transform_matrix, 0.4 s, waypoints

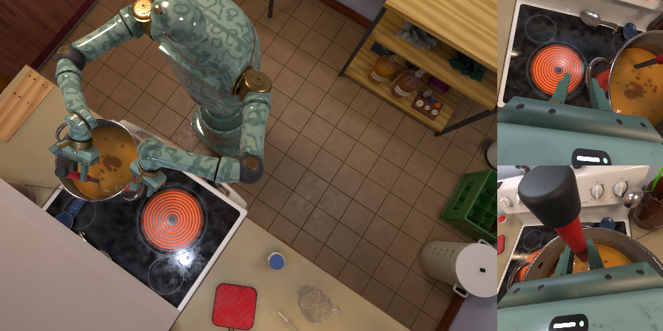R 658 -65 310, 78 21 -60, 25 -97 0, 25. L 561 142 299, 57 -3 -82, -4 -100 1, 36. Base. Camera 422 476 1338, -13 -9 -99, -59 81 1
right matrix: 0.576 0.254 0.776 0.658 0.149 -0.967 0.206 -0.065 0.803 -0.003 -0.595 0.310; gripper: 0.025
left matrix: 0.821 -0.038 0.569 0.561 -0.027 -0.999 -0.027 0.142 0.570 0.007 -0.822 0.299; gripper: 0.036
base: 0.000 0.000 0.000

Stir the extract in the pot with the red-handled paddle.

right matrix: 0.574 0.254 0.778 0.594 0.149 -0.967 0.206 -0.128 0.805 -0.002 -0.593 0.310; gripper: 0.000
left matrix: 0.821 -0.040 0.569 0.560 -0.029 -0.999 -0.028 0.141 0.570 0.007 -0.822 0.300
